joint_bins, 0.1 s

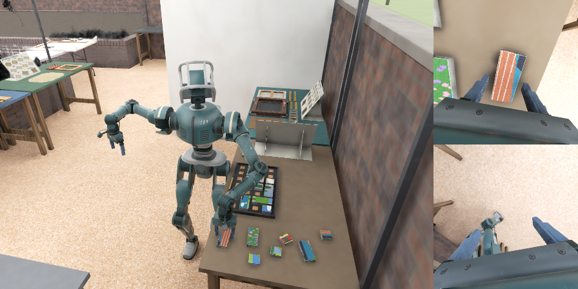R joints 90 122 -79 130 -82 99 -141, 198 -476 1044, -1 1 -100, -50 -87 0, 110. L joints 58 36 -60 70 63 -89 -154, 551 268 852, 1 -1 -100, -3 -100 1, 70. Torso joints 428. Base. Camera 1584 477 1983, -84 -20 -50, -22 97 -1

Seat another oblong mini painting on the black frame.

128 128 128 128 128 128 128 255 127 127 128 127 127 130 128 162 128 128 128 128
